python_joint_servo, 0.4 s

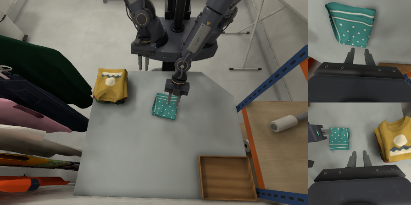R joints -27 1 -9 148 104 -29 -91, 326 -187 175, 48 -4 -87, -13 -99 -2, 20. L joints -40 51 -10 109 -76 16 -85, 474 -35 84, 45 -12 -89, 15 99 -6, 31. Torso joints 535. Base. Camera 817 -108 817, -42 -3 -91, -3 100 -2
right.servo_j([-0.473, 0.011, -0.153, 2.585, 1.813, -0.511, -1.592])
right.gripper.move(0.020)
left.servo_j([-0.700, 0.884, -0.183, 1.910, -1.324, 0.287, -1.487])
left.gripper.move(0.031)
torso.move(0.535)
base.move(0.000, 0.000, 0.000)

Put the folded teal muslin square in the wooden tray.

right.servo_j([-0.476, -0.057, -0.150, 2.602, 1.857, -0.537, -1.660])
left.servo_j([-0.534, 0.891, -0.014, 2.064, -2.125, 0.470, -0.757])
left.gripper.move(0.034)
